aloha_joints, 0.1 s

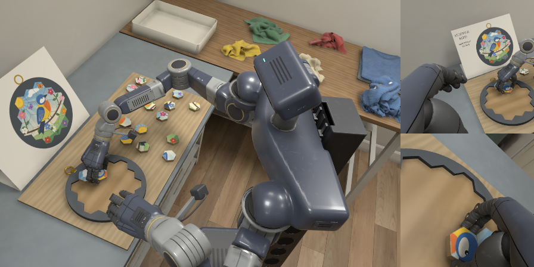R joints 41 78 -96 74 105 -52 -44, 555 -121 34, 0 0 -100, 37 93 0, 44, tips 15 17 124, 24 77 125, 6 77 125, -10 42 58, -22 41 52. L joints 62 76 -24 108 105 -102 28, 377 216 385, -2 -50 -87, -89 41 -21, 96, tips 15 12 123, 21 -106 124, 4 -106 125, -13 -107 122, -28 -104 102. Torso joints 528. Base. Camera 345 646 1122, -11 -67 -73, -99 2 13
[1.090, 1.326, -0.411, 1.877, 1.839, -1.774, 0.497, 1.00, 0.015, 0.012, 0.123, 0.021, -0.106, 0.124, 0.004, -0.106, 0.125, -0.013, -0.107, 0.122, -0.028, -0.104, 0.102, 0.710, 1.355, -1.674, 1.283, 1.834, -0.900, -0.776, 0.46, 0.015, 0.017, 0.124, 0.024, 0.077, 0.125, 0.006, 0.077, 0.125, -0.010, 0.042, 0.058, -0.022, 0.041, 0.052, 0.528, 0.000, 0.000, 0.000]

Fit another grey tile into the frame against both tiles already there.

[1.090, 1.326, -0.411, 1.877, 1.839, -1.774, 0.497, 1.00, 0.015, 0.012, 0.123, 0.021, -0.106, 0.124, 0.004, -0.106, 0.125, -0.013, -0.107, 0.122, -0.028, -0.104, 0.102, 0.711, 1.358, -1.674, 1.287, 1.834, -0.901, -0.772, 0.31, 0.015, 0.019, 0.124, 0.024, 0.076, 0.125, 0.006, 0.076, 0.125, -0.010, 0.042, 0.057, -0.021, 0.041, 0.053, 0.528, 0.000, 0.000, 0.000]
